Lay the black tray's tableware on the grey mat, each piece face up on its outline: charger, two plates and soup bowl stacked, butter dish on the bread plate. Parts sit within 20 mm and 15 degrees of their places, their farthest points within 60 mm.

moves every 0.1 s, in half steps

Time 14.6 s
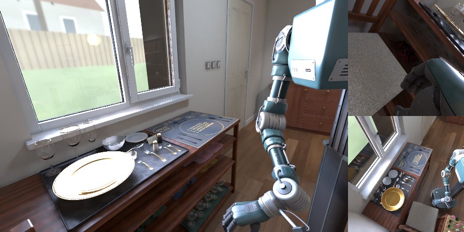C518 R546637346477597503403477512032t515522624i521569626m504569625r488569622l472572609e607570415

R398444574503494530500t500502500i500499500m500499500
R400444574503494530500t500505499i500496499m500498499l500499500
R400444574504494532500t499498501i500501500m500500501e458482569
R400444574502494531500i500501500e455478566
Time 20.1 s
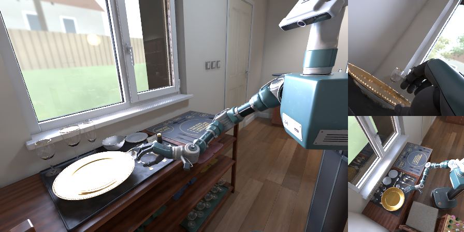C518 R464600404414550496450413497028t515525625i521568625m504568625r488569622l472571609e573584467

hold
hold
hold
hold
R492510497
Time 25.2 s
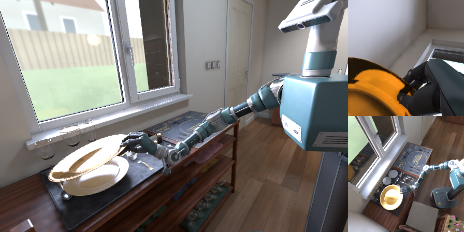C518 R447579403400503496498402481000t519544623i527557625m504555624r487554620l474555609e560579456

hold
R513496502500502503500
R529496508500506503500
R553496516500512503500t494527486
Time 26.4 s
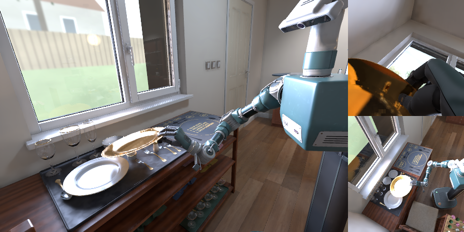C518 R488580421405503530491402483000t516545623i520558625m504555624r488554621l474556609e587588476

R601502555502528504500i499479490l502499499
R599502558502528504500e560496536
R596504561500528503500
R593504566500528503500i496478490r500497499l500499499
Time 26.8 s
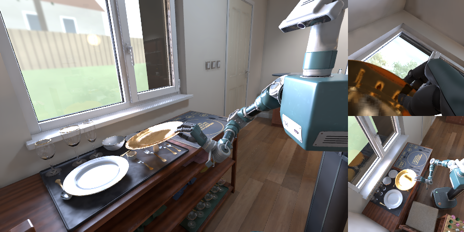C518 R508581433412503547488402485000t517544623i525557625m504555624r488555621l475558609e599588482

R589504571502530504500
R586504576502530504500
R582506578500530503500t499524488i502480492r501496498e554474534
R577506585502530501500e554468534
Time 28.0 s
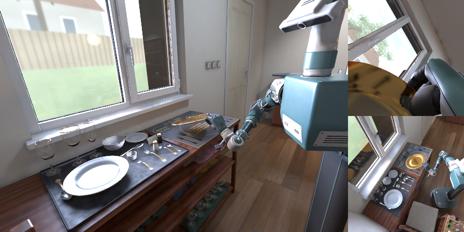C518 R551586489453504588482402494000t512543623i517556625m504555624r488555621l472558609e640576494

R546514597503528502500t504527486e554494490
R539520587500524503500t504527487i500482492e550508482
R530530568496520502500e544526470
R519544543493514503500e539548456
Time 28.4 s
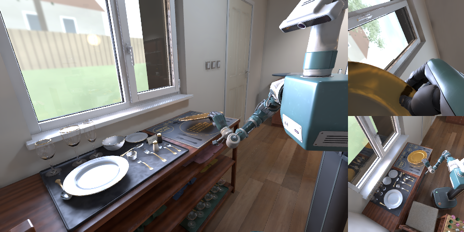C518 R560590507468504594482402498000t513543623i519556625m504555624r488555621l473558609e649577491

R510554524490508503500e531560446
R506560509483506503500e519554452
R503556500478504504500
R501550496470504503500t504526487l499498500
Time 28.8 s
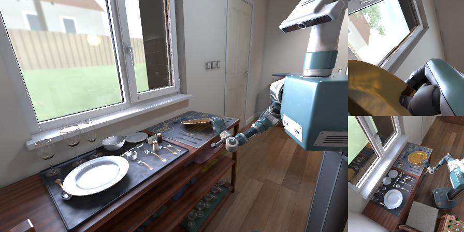C518 R561602510472515595484402511000t513543623i519556625m504555624r488554621l473557608e653587481

R501544496466502503500
R501536498461502499500t505526487i501481491m501495498l500501501
R503528500461502497500l501500500
R502520501459502495500
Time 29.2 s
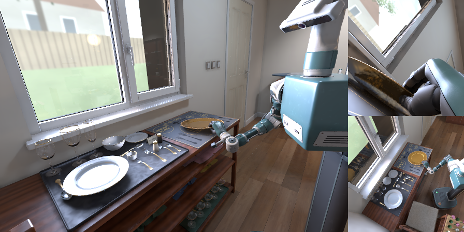C518 R561610510474538589484408535000t513542623i519555625m505555624r488554621l473557609e655589479

R500514503460502494500
R499512504463502493500t505528485i501483492
R499510502467500494500e505482513
R500510500475500494500
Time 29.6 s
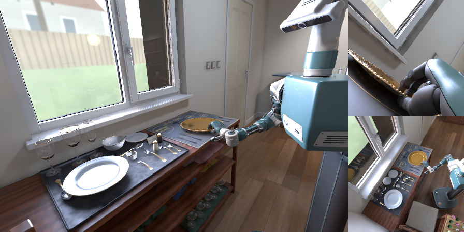C518 R561614510476560577482420557000t517540624i526554625m505555624r488554621l473556608e657587480

R498508499482498494500t501530486i493482491
R498506499488498496500
hold
Rt500532485i492481490
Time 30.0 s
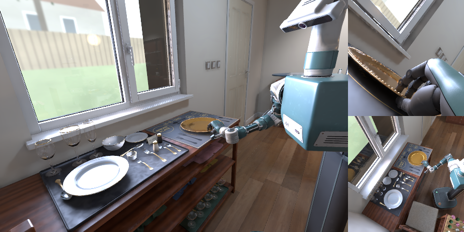C518 R561614510477564574481423561002t518538624i528554625m505556624r488554621l473556608e657587480

hold
hold
Rt502516494i499490496m500496498r500498499
R501500498t503499501i504499500m500499500r500499500
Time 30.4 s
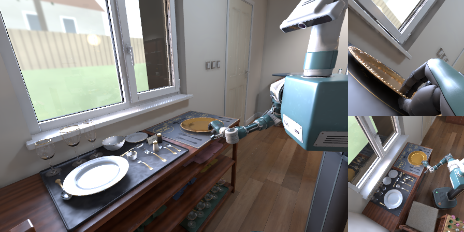C518 R561615510477564573480423561002t514539624i520555624m505557625r488555621l473556608e657586481

Rt503498501i505501501m500500499r500501500l500501500
Rt503498500i503501500m500501500l500502500
R500500497t502498500i502502500m500502500r500502500l500503500
R500498497t501497500i502502500m500503500r500503500l500504500
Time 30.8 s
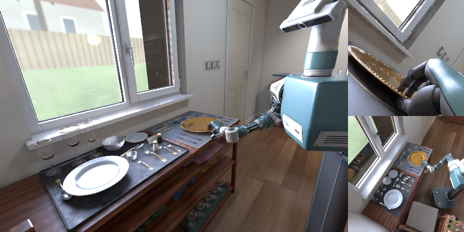C518 R561615510477566572480424562006t516538624i525558625m505558625r488556621l473558608e657586481

R500492497t500489500i501509500m500510500r500509500l500509501
R500490497t499486500i498511500r500511500l500510501
R500490497t498486500m499506500r500508500
R500492497t498488500i496503500l499504500
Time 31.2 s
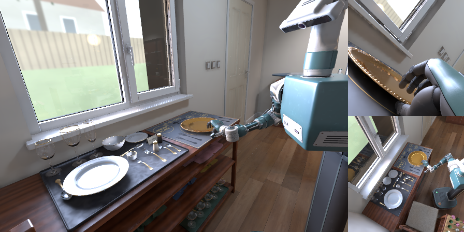C518 R561613510477566571480425563024t516529623i524568625m505568625r488567621l473568609e657585481

R503496492t498490501
R506498485t498491501
R509494474l500501500
R510488465m500500501
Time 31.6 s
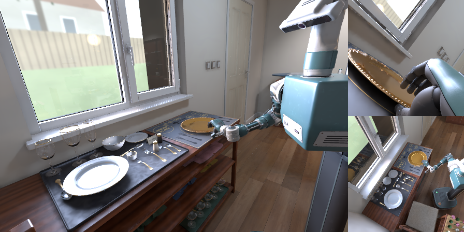C518 R562612508477566571480425563029t515524623i522568625m504568625r488568621l472569609e658586481

R508476461t499495501
R501462457500498500500t500498501e496500502
R482456450500490500500t501505501
R460460439502484501500t501507500
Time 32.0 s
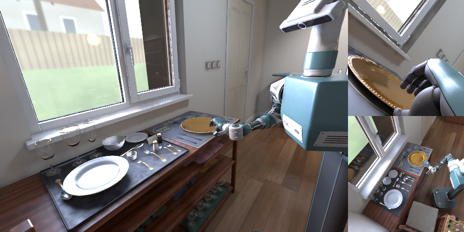C518 R562606499476566571478425563033t514520625i522568625m504568626r488568621l472570609e657587480

R434472428502476501500
R416484418502470501500e443538491
R405494410502466501500e437540489
R400498409502464501500t500501500
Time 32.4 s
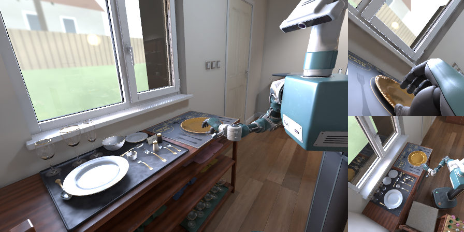C518 R546602484463565566467424557027t515525624i522568625m504568626r488568621l472570609e646594478

R401500407502462501500
R401500407502462501500
R401500407502462501500e432528478
R400500409500464503500e428522480
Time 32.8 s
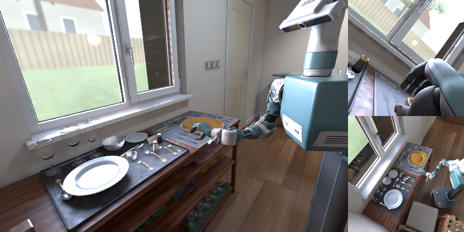C518 R526602465447564555454424546027t515526625i522568625m504568626r488568621l472570609e632602472

R399502411500464503500e428518480
R400502409500462503500e429516479
R400502409500462503500e427512478
R400500409499462502500e426506479
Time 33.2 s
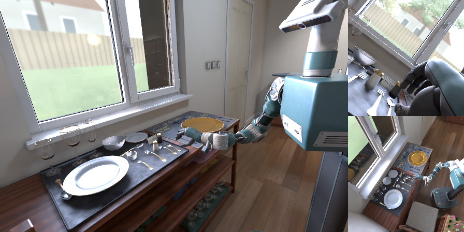C518 R505602447434563542446422532027t515526625i522568625m504568626r488568621l472570609e617606467

R400500409499462502500e423500477
R400500409499462502500e423496477
R401502412500464503500e421494476
R399502411500464503500e418488473
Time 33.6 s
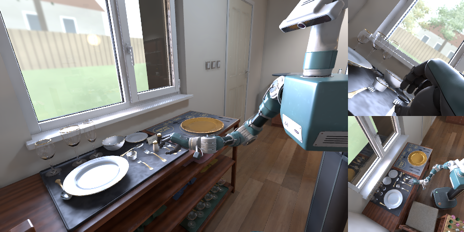C518 R484602429426562524440422518027t515526625i522568625m504568626r488568621l472570609e601606462

R399502411499464502500
R401502412499464502500
R411506422499466502500
R423506433499470502500
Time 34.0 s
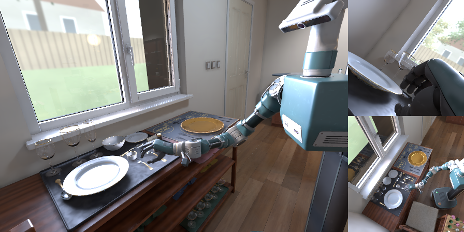C518 R464602411421561506439421503027t515526625i522568625m504568626r488568621l472570609e585603455

R444506450500478500500
R464506467500486500500
R484504484
hold
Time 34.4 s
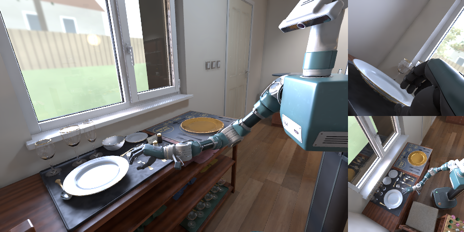C518 R456603403421561498439421496027t515526625i522568625m504568626r488568621l472570609e579600451

hold
hold
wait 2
R491510499e492496497
R480520498
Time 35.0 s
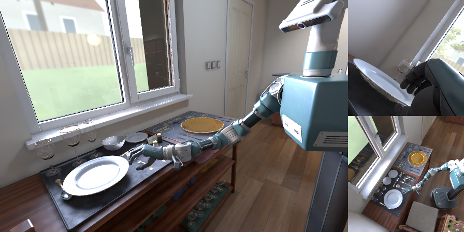C518 R455605404421561498439421497027t515526625i522568625m504568626r488568621l472570609e578600451

R466530496
R459534495
R459526495
R461514497
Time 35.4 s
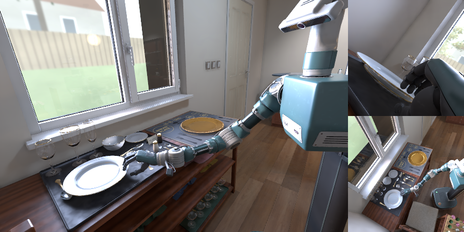C518 R447610403421561497439421497027t515526625i522568625m504568626r488568621l472570609e574600444

R461504497
R463502496
R471500496
R480498498500500500500
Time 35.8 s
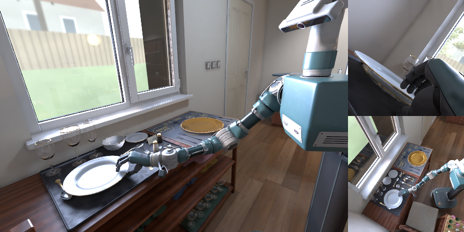C518 R439611403421561497439421497027t515526625i522568625m504568626r488568621l472570609e569598438

R490498497
hold
hold
hold
R504498498t500505500i499497501m500494500r500496500l500495500
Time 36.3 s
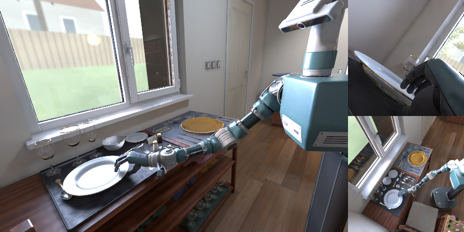C518 R438611403421561497439421497027t515526625i522568625m504568626r488567621l472570609e568597437

R506500499
R508500499t500505500i500496500m500494500r500496500l500495500
R508500499t500505500i500493500m500494500r500496500l500495500
R508500499t500505500i500493500m500494500r500496500l500495500
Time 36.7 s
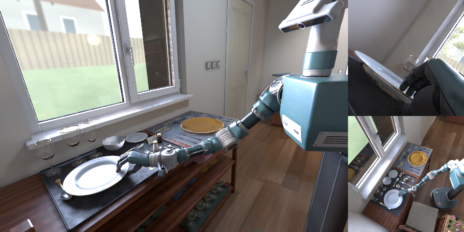C518 R439611403421561497439421497013t515533625i521562626m504560626r488562621l472563609e569598437

R508502499t500505500i500494500m500494500r500496500l500495500
Rt500505500i500493500m500499499r500496500l500494500
Rt500505500i500498499r500496500l500494500
R504504498t500505500r500496500l500494500
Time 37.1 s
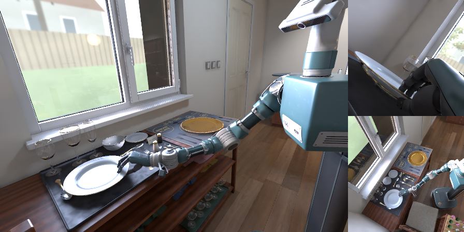C518 R440611403421561497439421497007t515538625i521560627m504560626r487558622l472556609e569598438

R504502498500500500500t500505498i499492497m501495498r500499500l500495500
R503492500499500504500t502517493i499484495m501491497r500497499
R501480498500500507500t503528486i499477492m501488495r501494498e500500500
R500462497500500514500t504531484i499477491m500489495e498500499
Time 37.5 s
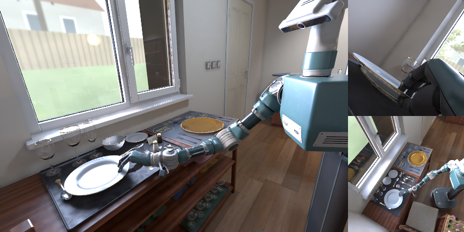C518 R440609403419558497442419497000t517541624i526555626m504556625r488556621l472552609e570599438

R495442497500500520500t503530484i496479491l501498499
R492436494503498527500i494482491m500493496r500497499l501499499
R488432496507498532500i498481491m501493497
R487434498509498536500r500497499l501498499
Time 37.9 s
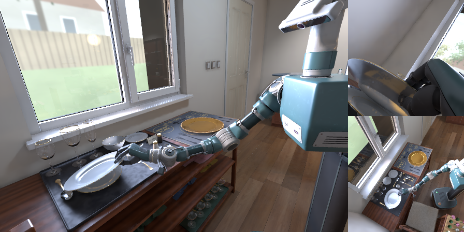C518 R438596402409542498459409494000t517543623i523556626m504555625r488555621l472553609e569598437

R490434497511498540500
R498434496512498538500t501527485i495478490
R506434495510496537500
R515430496510496537500t500529485m500496498l501496499
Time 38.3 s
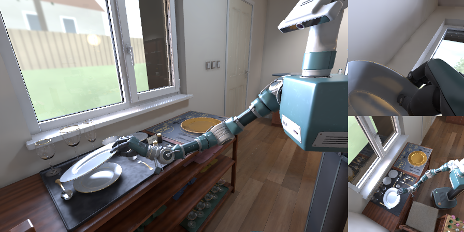C518 R437583402402519498482403486000t518542623i524556626m504554625r488553621l472553609e564592441

R521438498511496533500
R518452498509496526500
R513468499504496518500l503496498
R507482497502498511500
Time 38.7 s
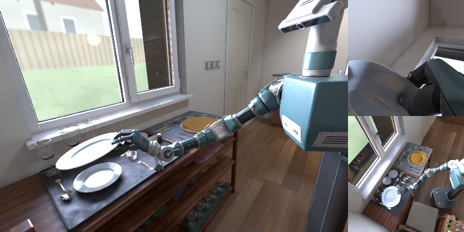C518 R439575402400505496496402481000t518542623i524556626m504554625r488553621l473553610e562588445

hold
R504494498500500507500
hold
hold
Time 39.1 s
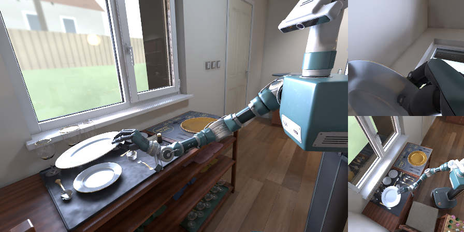C518 R439575402400504496497402480000t518542623i524556626m504554625r488553621l473553609e562588445

hold
R513494507501506506500
R526492519501510506500t499528485i496478489m500497498r500498499l503497498
R549492538499518504500
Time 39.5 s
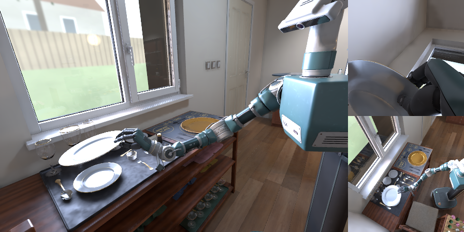C518 R442574405400503500497402480000t517542623i521556626m504554625r488553620l473554609e564590446

R565492554499524504500
R579496564499530504500t500528486i499479491l502497499
R585498570501534506500
R590504574501536506500
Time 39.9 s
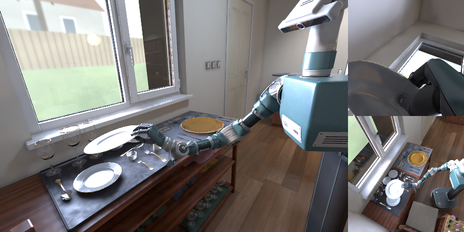C518 R458574419402503521493402482000t516541623i521555626m504554624r487553620l473554609e579600452

R589504576501534506500
R589506576501532506500
R589506576501532506500
R589506576501532506500e578524511
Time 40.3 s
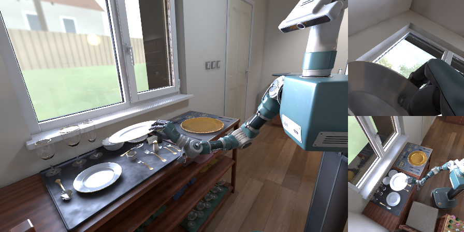C518 R476576436409503542489402484000t516541623i521555626m504554624r487553620l473554609e595607456

R587506574501530506500m500498499r501497499e578518511
R586506576502528504500e576510517
R587506577502528504500e575504526
R587506577502526504500
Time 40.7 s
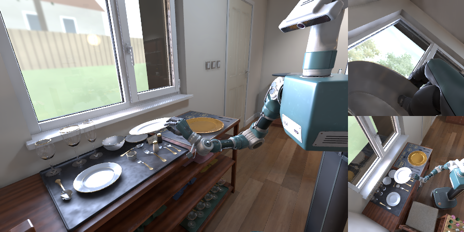C518 R493578452419504559486402487000t516541623i521555626m504554625r488553621l473554609e611610459

R587506577502524504500
R586506579502522504500
R586506579502522504500
R586506579504520505500
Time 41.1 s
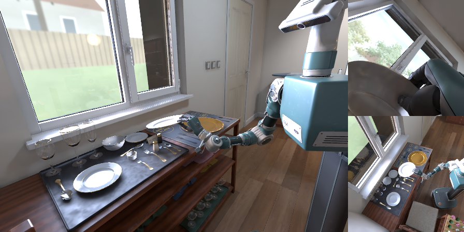C518 R511580469429504570484402490000t516541623i521555626m504554625r488553621l473554609e627608465

R587508577504518505500
R589508578505516503500
R589506578503514502500
R588506580503514502500t499528486m501499500l501496498
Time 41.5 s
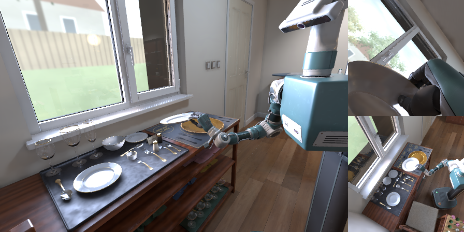C518 R529582485436504577483402491000t516541623i521555626m504554625r488553621l473554609e643601472

R588506580502512504500
R589508581504512505500
R589506581505510503500
R589508581503510502500
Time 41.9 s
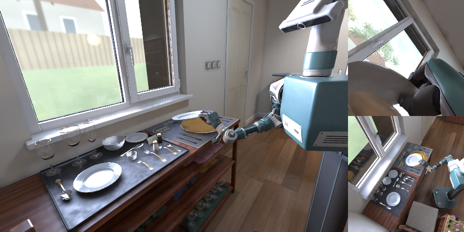C518 R546584502442504581483402492000t516541623i521555626m505554625r488553621l472554609e657589477

R588506580503508502500
R583510577502508504500e551438514
R575516571502508504500e540450509
R556530555500506503500e524476500
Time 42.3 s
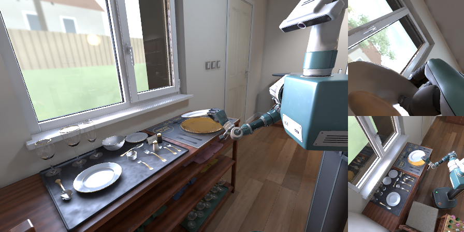C518 R560587515445504583483402494000t516541623i521555626m505554625r488553621l472554609e668577480

R538542537497506500500
R519552518492504501500
R505556506484504501500
R501556498478504499500
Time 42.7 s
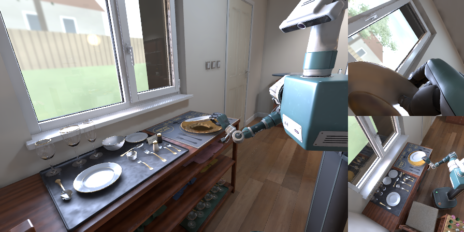C518 R565599521448513584482402504000t516541623i521555626m505554625r488553621l472554609e670579478

R502550497472504497500
R504540498467504494500
R503532500464502489500
R500522500462502485500e513476509
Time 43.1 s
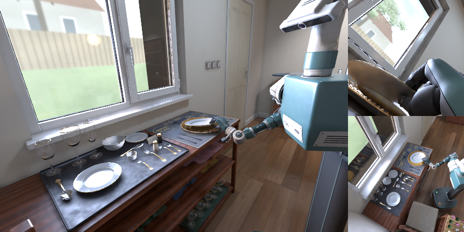C518 R566607521451532581478406524000t515541623i521554626m505554625r488553621l473552608e671580475

R499518502463502483500
R498514503462502480500
R497510505462502480500t501530485r500496498l499502501
R498508503466500483500
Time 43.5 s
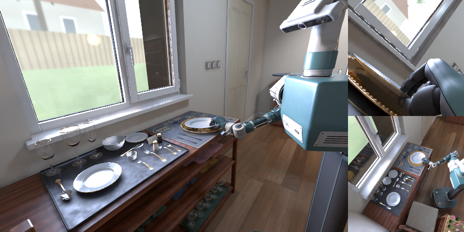C518 R565611521458560568466420550000t515540624i521554626m505555625r488553620l473552608e673575478

R496510502469500485500
R499512502475500487500
R499514502478500489500t502530485i499479490m499496498r501495498
hold
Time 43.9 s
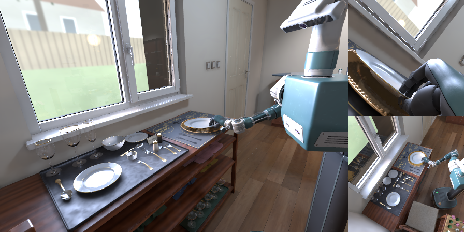C518 R565611521461569561462428558002t514540623i520557626m504558625r487557621l473553608e673571481

hold
hold
hold
R502510501487502491500t501515495i500488496m500497500r500497499
Rt500499500i500499500m500499500r500499500e494478515
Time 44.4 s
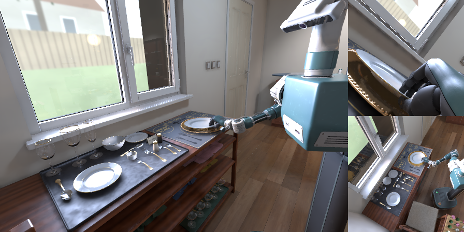C518 R565612521461570560462428558003t514540623i520557626m503558625r488557621l473553608e673570481

Ri500501500m500501500r500501500l500501500
R499506502t500501499i500501499m500502499r500502500l500502500
R498500499t500502499i500502500m500502500r500503500l500503500e502498501
R498496499t500500499i500502500m500503500r500503500l500504500e507506493
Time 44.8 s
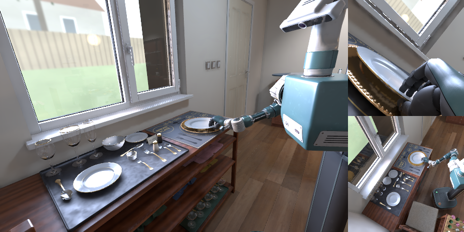C518 R565613521464573558460432561010t514536624i520560626m503560625r487559621l472554608e672569482

R500494497t500494500i500508499m500507500r500507500l500509500e509512487
R500490497t501491501m501507500r500508500e508510489
R500490497500500500500t501491501i501505499m501503500r500505500l500509501
R501492496t501492501i501500500r500501500l500506501
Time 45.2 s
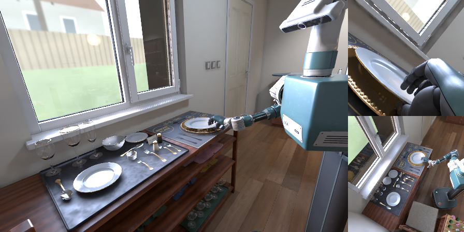C518 R565611521464574557460432562023t515529624i520567625m504567625r487567621l472564609e674571480

R504494491t501494500
R510494483t500495501m500499500l500502500
R516490474e523508475
R519484470e529520459
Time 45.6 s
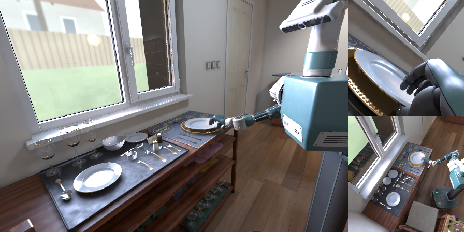C518 R567610519464574557460433562026t516525624i521566625m504566625r487566621l472568609e676571478

R516470464t500498501e531524453
R509460460500498500500e523520460
R489456453502494501500t500504500
R467464442502492501500t500505499
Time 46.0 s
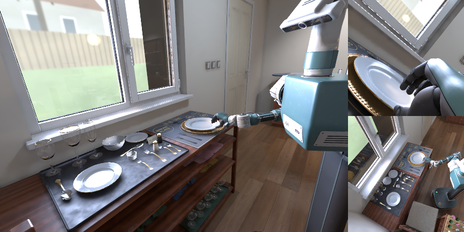C518 R569603511463574557459432561027t515523625i521566625m504565625r487566621l472568609e680576470

R438476429502488501500e453524528
R417488416502484501500e430538536
R405498410502482501500e412550533
R401502407502482501500t500501500e404564517
